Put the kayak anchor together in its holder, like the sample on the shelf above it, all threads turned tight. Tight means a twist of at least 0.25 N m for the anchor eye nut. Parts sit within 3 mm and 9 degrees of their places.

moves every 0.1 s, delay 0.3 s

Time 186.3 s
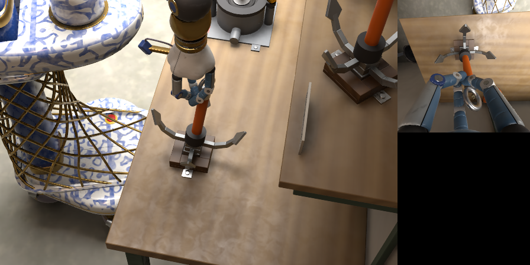C554 R500724437500600499571501570002t500498643i492506641m489491645e454651504

R501500500500508500500t500494502i507500503
R500500500500508500500
R500500500500508500500t500494502
R501500500500508500500i507501503
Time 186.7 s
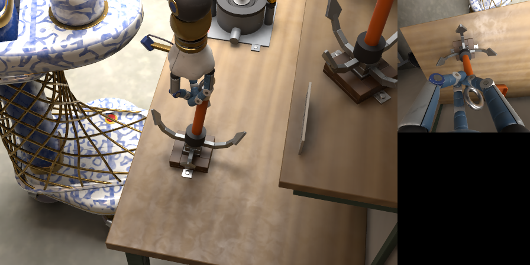C554 R501724437500600499579501561002t500497643i493506641m489491645e454651504

R501500500500508500500t500494503
R501500500500508500500
R500500500500508500500t500493503i507502504
Rt500487504i511504506m507511502
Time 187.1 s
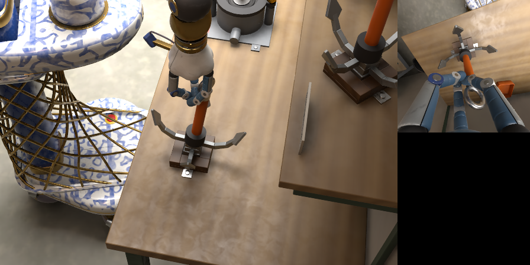C554 R501724437500600499586501551002t500496642i493506641m489491645e455651504

Rt500489504i510504506
hold
Rt500494501
Rt500494501i507508501m495507499
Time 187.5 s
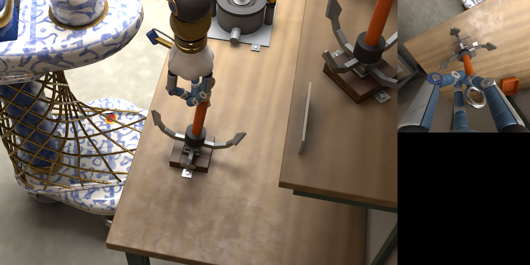C554 R501724437500600499590500544003t500492644i497506643m488494647e455651504

Rt500491500i511511500m489511498
Rt500488500i517511500m482515498
Rt500491500i517507500m482514498
Rt500496500i511501500m485513499
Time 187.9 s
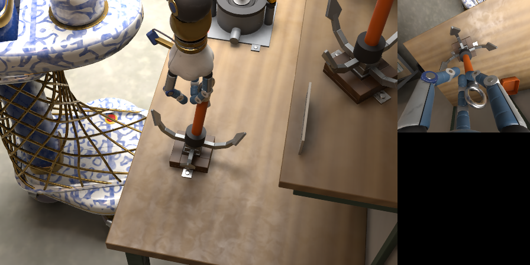C554 R500725437500600499590500544014t500480647i508513647m490504646e455651504

Ri504498500
Rt500501500i500497500m497504500
Rt500502500i499497500m505496502
Ri499497500m507494502
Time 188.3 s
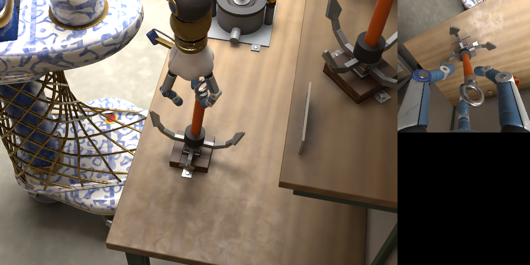C554 R501725437500600499590500544045t500472647i523518647m472518644e455651504

Rm507494502
Ri500498500
hold
Rm501499500
